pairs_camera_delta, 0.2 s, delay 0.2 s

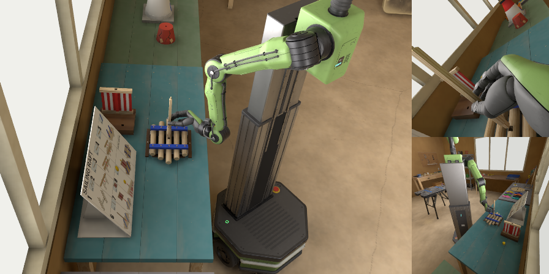R -146 -67 1907, -99 16 5, -8 -72 69, 6, tips 15 35 125, 24 56 125, 6 56 126, -10 43 56. Base. Camera 1482, 8 -69 -72

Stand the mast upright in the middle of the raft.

position x=-1 y=+9 z=+10 rotation rx=-0.1 ry=+0.5 rz=+0.6 grip=-6 thumb thumb_x=+0 thumb_y=+11 thumb_z=-3 index index_x=-1 index_y=-5 index_z=-2 middle middle_x=+0 middle_y=-6 middle_z=-3 ring ring_x=+0 ring_y=+0 ring_z=+0 | base forward=+0 left=+0 turn_left=+0.0
